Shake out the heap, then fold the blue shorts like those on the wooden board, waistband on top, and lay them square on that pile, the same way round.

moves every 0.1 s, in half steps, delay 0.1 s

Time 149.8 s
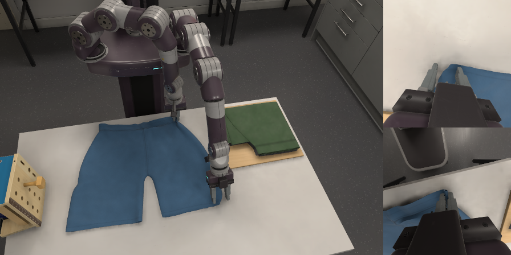C554 R491785472505600501598495518008e469659478 L537782372512588454403500475046e517681444

L496504501500500500491
L494502501500500500481
L492502501
L492502503500500498490
R498498502 L492502503
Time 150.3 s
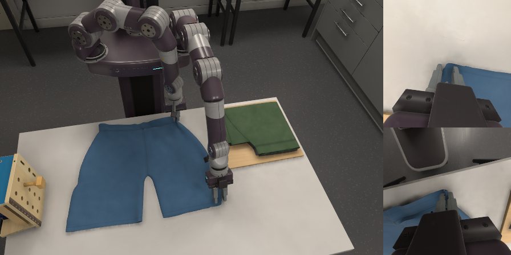C554 R491785472505600501598495518008e469659478 L536782371511588454403499475017e516681443

L492502503500500498492
L490502503502500500492
L488502502
L490502501500500500495
hold
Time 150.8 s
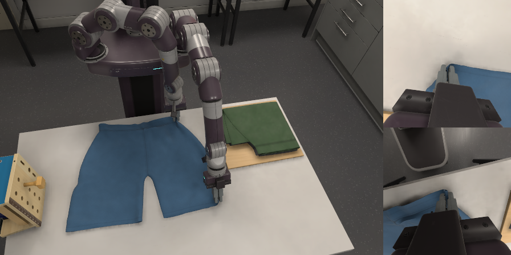C554 R491785472505600501598495518008e469659478 L534782371512588454403500475003e515680443

hold
hold
hold
L497488504
L499474504
L502464502
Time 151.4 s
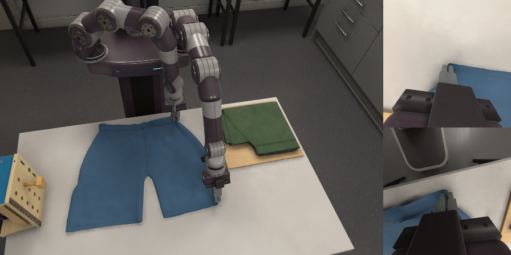C554 R491785472505600501598495518008e469659478 L534779371512588454403500475003e515678443

L501462504
L501462504
L502464502
L502464502
L502466502
